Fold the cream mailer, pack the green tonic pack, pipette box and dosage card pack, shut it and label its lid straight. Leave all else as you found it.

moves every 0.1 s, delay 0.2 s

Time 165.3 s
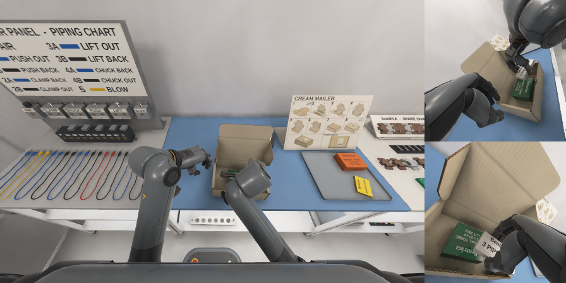C548 R533632322506600502536496593043t517516624i526575624m506576624r485576621e565623228 L488615319516598514426521437021t517472624i525435625m506434625r486434621e447623229 E500549

R486502509500484507500
R488502506500485507500
R492501503500491504500
hold
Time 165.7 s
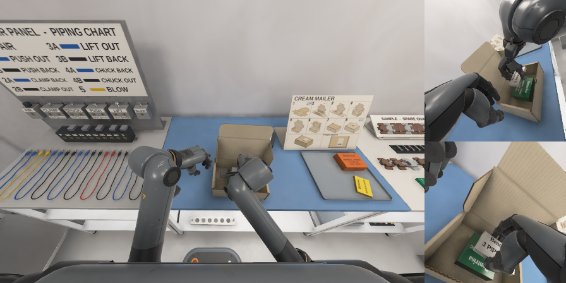C548 R526633326498600503515498599043t517516624i526575624m506576624r485576621e566622230 L488615319516598514425521437021t517472624i525435625m506434625r486434621e447623229 E500549

R500500500501500501500
hold
R501500500500500500500
R501502501
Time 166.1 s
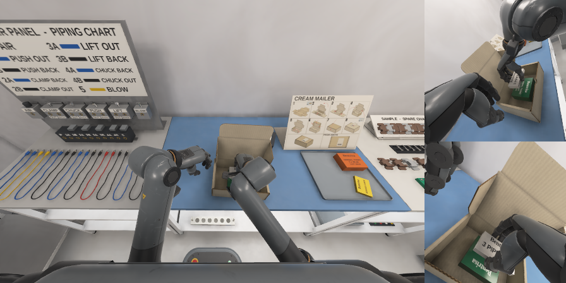C548 R525633327495600503510497599043t517516624i526575624m506576624r485576621e568622230 L488615319516598514426521437021t517472624i525435625m506434625r486434621e447623229 E500549

R501511506e504499503
R501521510
R501527507
R501528502
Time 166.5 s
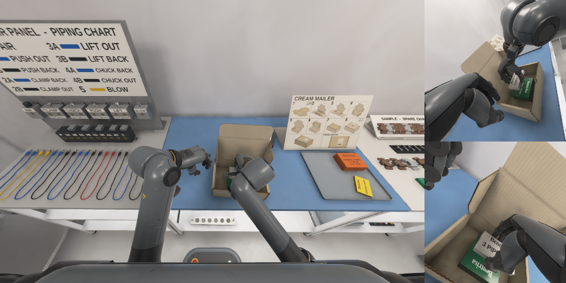C548 R525636329495600503509497600043t517516624i526575624m506576624r485576621e569622231 L488615319516598514426521437021t517472624i525435625m506434625r486434621e447623229 E500549

R500522499
R500515499
R500507500
Rt501509499i500496500m500497499
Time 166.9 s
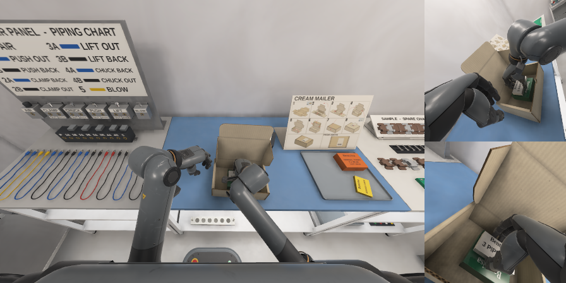C548 R525647330495600503509497600043t517516624i526575624m506576624r485576621e570621228 L488615319516598514426521437021t517472624i525435625m506434625r486434621e447623229 E500549

Rt500503500i500498500m500499500r500499500
Rt500499500i500501500m500501500r500501500
Rt500499500i500501500m500502500r500502500
Rt500499500i500502500m500502500r500503500
Rt500498500i500502500m500503500r500503500
Rt500494500i501506500m500506500r499507500
Rt500492500i501507500m500507500r499507500
